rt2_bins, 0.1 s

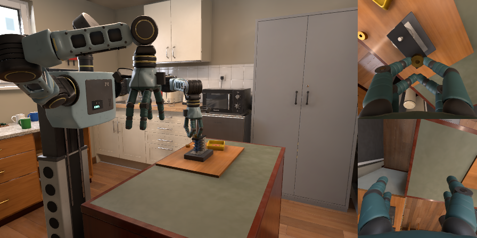R 482 -339 1144, 0 0 -100, 0 100 0, 112, tips 19 -66 131, 19 66 131, -19 66 131, -19 -66 131. L 505 133 988, 0 0 -100, 63 -78 0, 16, tips 19 16 130, 19 -16 131, -19 -5 126, -19 5 126. Base. Camera 730 -905 1253, -27 95 -18, 96 27 -1

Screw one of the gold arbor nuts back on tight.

0 128 128 128 128 128 128 0 128 128 128 128 128 128 128 128 128 128 128 128 128 131 128 127 128 85 251 128 128 128 128 128 128 128 128 128 128 128 128 128 128 128
